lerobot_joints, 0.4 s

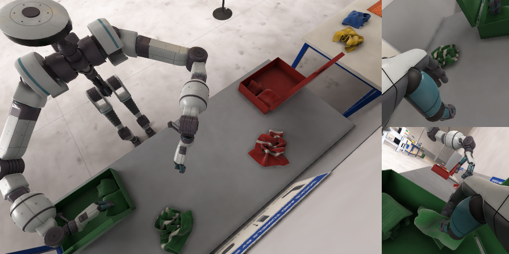R joints 69 58 -59 75 139 -73 -93, 689 -331 911, 1 48 -88, 2 88 48, 5, tips 22 45 152, 27 71 154, 6 69 155. L joints 89 48 -69 98 80 -60 -5, 764 146 1016, 0 0 -100, -63 77 0, 55, tips 21 -20 153, 30 -95 154, 6 -96 155. Torso joints 499. Base. Camera 1037 82 1988, -38 20 -90, 60 80 -7
{"right_j1.pos": 69.5, "right_j2.pos": 58.0, "right_j3.pos": -58.9, "right_j4.pos": 74.9, "right_j5.pos": 138.6, "right_j6.pos": -73.2, "right_j7.pos": -93.2, "right_grip.pos": 4, "right_thumb_x.pos": 21.8, "right_thumb_y.pos": 44.9, "right_thumb_z.pos": 152.3, "right_index_x.pos": 27.3, "right_index_y.pos": 71.2, "right_index_z.pos": 154.4, "right_middle_x.pos": 6.4, "right_middle_y.pos": 69.4, "right_middle_z.pos": 154.8, "left_j1.pos": 89.2, "left_j2.pos": 47.8, "left_j3.pos": -68.9, "left_j4.pos": 97.7, "left_j5.pos": 79.6, "left_j6.pos": -60.2, "left_j7.pos": -4.8, "left_grip.pos": 47, "left_thumb_x.pos": 21.2, "left_thumb_y.pos": -19.9, "left_thumb_z.pos": 153.1, "left_index_x.pos": 29.8, "left_index_y.pos": -95.5, "left_index_z.pos": 154.3, "left_middle_x.pos": 6.0, "left_middle_y.pos": -96.0, "left_middle_z.pos": 154.8, "t1.pos": 499.3, "forward.pos": 0.0, "left.pos": 0.0, "turn_left.pos": 0.0}

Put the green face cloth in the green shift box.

{"right_j1.pos": 69.3, "right_j2.pos": 58.1, "right_j3.pos": -58.5, "right_j4.pos": 74.0, "right_j5.pos": 138.7, "right_j6.pos": -74.0, "right_j7.pos": -93.9, "right_grip.pos": 0, "right_thumb_x.pos": 24.8, "right_thumb_y.pos": 74.0, "right_thumb_z.pos": 140.3, "right_index_x.pos": 28.6, "right_index_y.pos": 50.4, "right_index_z.pos": 145.4, "right_middle_x.pos": 6.8, "right_middle_y.pos": 58.4, "right_middle_z.pos": 149.4, "left_j1.pos": 89.3, "left_j2.pos": 47.8, "left_j3.pos": -68.9, "left_j4.pos": 97.7, "left_j5.pos": 79.6, "left_j6.pos": -60.2, "left_j7.pos": -4.7, "left_grip.pos": 47, "left_thumb_x.pos": 21.2, "left_thumb_y.pos": -19.4, "left_thumb_z.pos": 153.3, "left_index_x.pos": 29.8, "left_index_y.pos": -95.5, "left_index_z.pos": 154.3, "left_middle_x.pos": 5.8, "left_middle_y.pos": -95.8, "left_middle_z.pos": 154.3, "t1.pos": 499.2, "forward.pos": 0.0, "left.pos": 0.1, "turn_left.pos": 0.0}
